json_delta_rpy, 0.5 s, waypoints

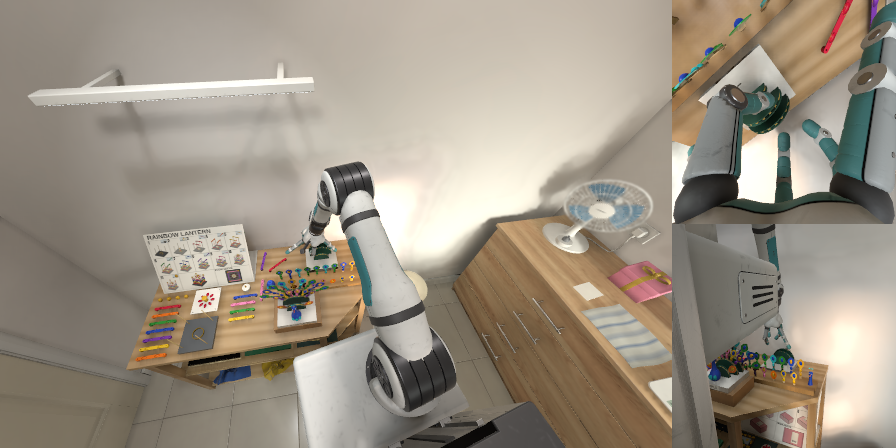R 682 63 156, 26 16 -95, 96 -17 23, 49, tips 0 -32 147, 111 -36 131, 19 27 147, -19 26 147, -113 -36 129. Base. Camera 19 162 1037, 63 -22 -74, -32 -95 0

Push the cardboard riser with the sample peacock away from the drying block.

{"arm": {"position": {"x": -18.5, "y": 38.4, "z": 23.4}, "rotation": {"roll": 10.2, "pitch": 2.3, "yaw": 2.7}, "grip": 0.18, "thumb": {"thumb_x": 0.0, "thumb_y": 11.2, "thumb_z": -0.1}, "index": {"index_x": 1.8, "index_y": -0.5, "index_z": -1.9}, "middle": {"middle_x": -6.2, "middle_y": -9.5, "middle_z": 0.1}, "ring": {"ring_x": 7.2, "ring_y": -9.6, "ring_z": 0.1}, "little": {"little_x": 0.7, "little_y": -0.4, "little_z": -0.4}}, "base": {"forward": 0.1, "left": -0.1, "turn_left": 0.0}}
